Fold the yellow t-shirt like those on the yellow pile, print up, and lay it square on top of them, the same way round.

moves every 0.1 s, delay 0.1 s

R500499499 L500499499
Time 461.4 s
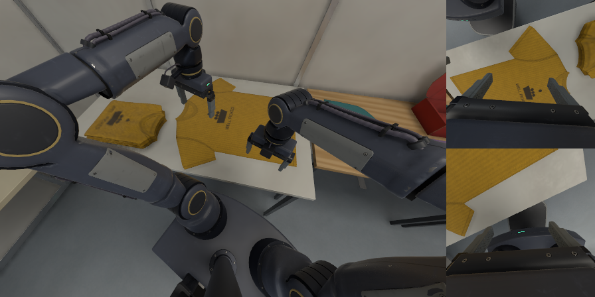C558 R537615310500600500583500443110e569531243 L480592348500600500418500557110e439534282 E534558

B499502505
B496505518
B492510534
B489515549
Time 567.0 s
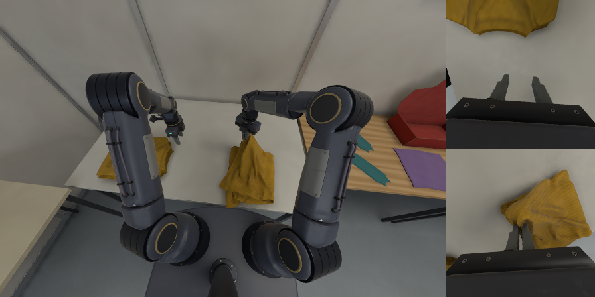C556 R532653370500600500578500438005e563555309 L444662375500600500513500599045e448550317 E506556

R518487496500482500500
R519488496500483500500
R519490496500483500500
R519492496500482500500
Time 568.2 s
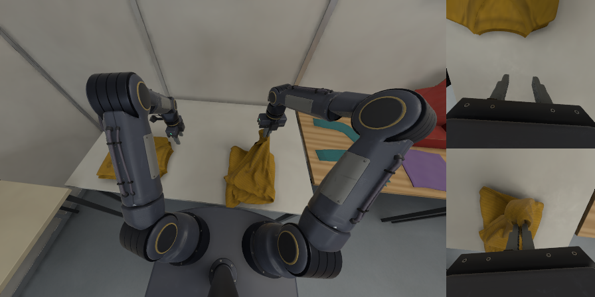C556 R556644366500600500599500511005e581551299 L444663375500600500513500599045e448551317 E506556

R520498497500483499500
R520498496500483500500
R520498496500483500500
R520498496501482500500
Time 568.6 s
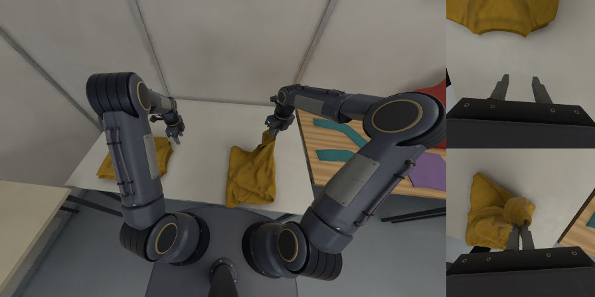C556 R565644364500600499593500536005e586551297 L444663375500600500513500599045e448551317 E506556

R519498497501482500500
R520498497500483500500 L500499499
R521498496500483500500
R522498496500482500500
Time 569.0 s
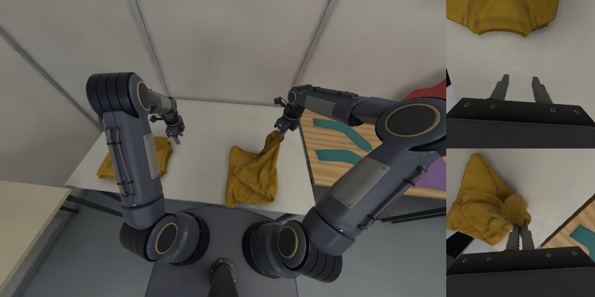C556 R573643363500600500580500560005e591552294 L444663375500600500513500599045e448551317 E506556

R521498496500482500500
R521499497500482500500e513506495
R522499497500482500500
R522499496500482500500
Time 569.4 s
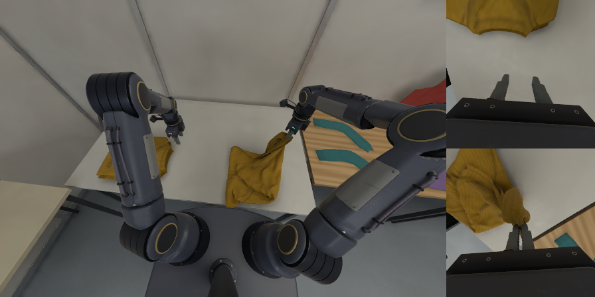C556 R583643362500600500561500579005e596553291 L444662375500600500513500599045e448551317 E506556

R521498496500482500500
R522498496500482500500
R521499497500483500500
R519499497501484500500
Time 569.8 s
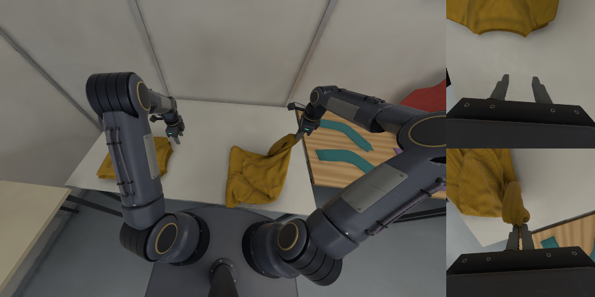C556 R593642360500600499538501593005e600554288 L444662375500600500513500599045e448550317 E506556

R517499497501486499500
R514499498500489499500
R509499498500492500500
R506499498500495500500
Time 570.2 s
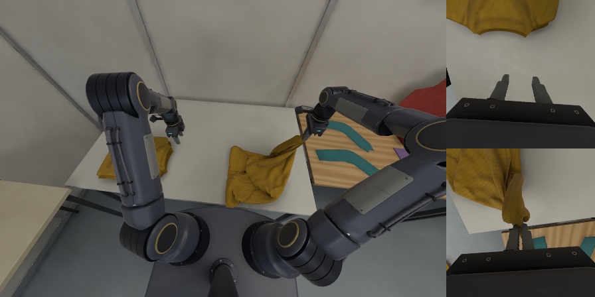C556 R600642360500600500517500598005e603556286 L444662375500600500513500599045e448550317 E506556

R503499499500497500500
hold
hold
hold
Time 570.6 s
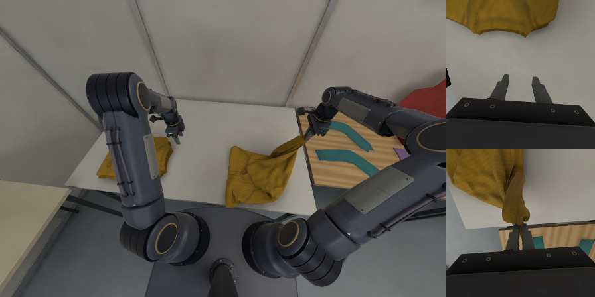C556 R602642360500600500512500599005e603556286 L444662375500600500513500599045e448550317 E506556

hold
R499499498
R498499499
R498499499
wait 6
L503499499
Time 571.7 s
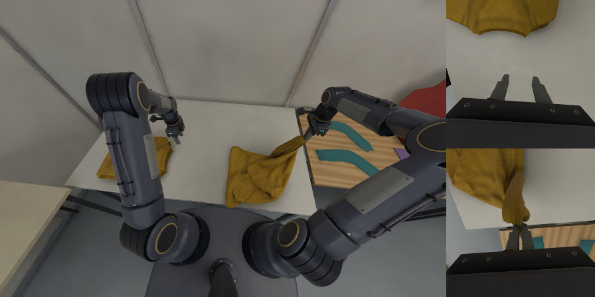C556 R601642359500600500512500599005e603556286 L444662375500600500513500599045e448550317 E506556

L509500500500499501500
L519500501
L529500502500500500500
L538501503
